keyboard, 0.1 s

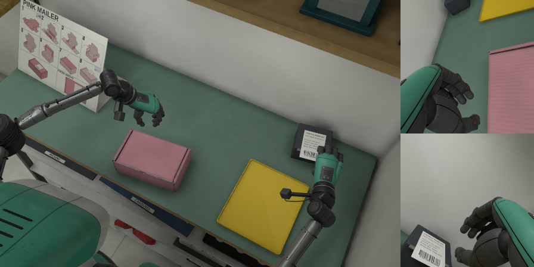R 380 1039 582, 21 70 68, 20 -72 67, 22, tips 15 28 124, 21 66 126, 4 66 126, -13 66 121, -28 68 109. L -162 1053 716, -8 100 -1, -98 -8 -16, 25, tips 15 -27 125, 21 -67 125, 4 -66 126, -12 -68 121, -28 -69 109. Base. Camera 1208, 1 84 54, 100 -1 0

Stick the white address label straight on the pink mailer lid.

R> a2 f15 w2 i3 l1
